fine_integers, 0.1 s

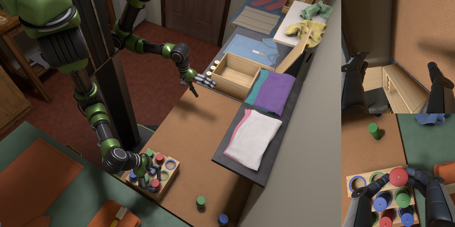R 408 -314 939, 50 -7 -87, -12 -99 1, 30, tips 0 -24 145, 12 24 147, -12 24 147. L 376 213 1001, 84 0 -54, -54 0 -84, 126, tips 0 75 145, 12 -75 147, -12 -74 147. Base. Camera 647 -572 1909, -31 50 -81, 86 51 -1
40830,-31389,93884,29931,-1810,8030,3049,0,-2381,14507,1152,2351,14655,-1151,2405,14673,37553,21304,100103,-16230,16148,-8777,12610,0,7530,14517,1151,-7457,14657,-1152,-7405,14660,0,0,0

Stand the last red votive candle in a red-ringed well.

40826,-31336,93202,29935,-1809,8029,1590,0,-1353,14153,1152,1486,14448,-1151,1420,14398,37548,21307,100106,-16245,16162,-8770,12610,0,7555,14506,1152,-7448,14664,-1152,-7372,14608,10,-2,2
